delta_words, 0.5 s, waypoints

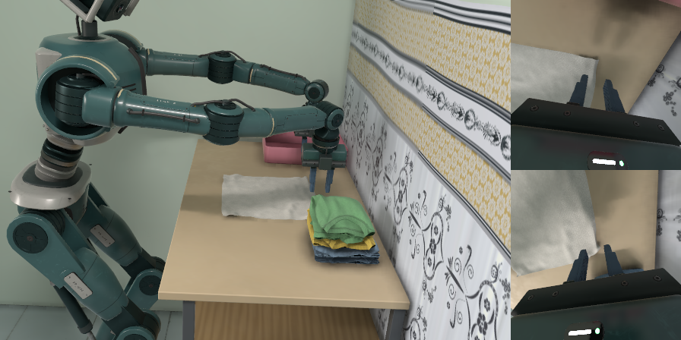R 207 565 1337, 2 99 14, 100 -2 1, 30. L 203 567 1569, 0 100 -2, 100 0 1, 30. Base. Camera 646, 2 37 93, 100 -6 0

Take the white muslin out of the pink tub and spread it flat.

R left 2 down 64 near 7 tipnear 1 tipleft 3 close 3 L left 8 down 65 away 3 tipnear 1 tipleft 2 close 3 B500500500
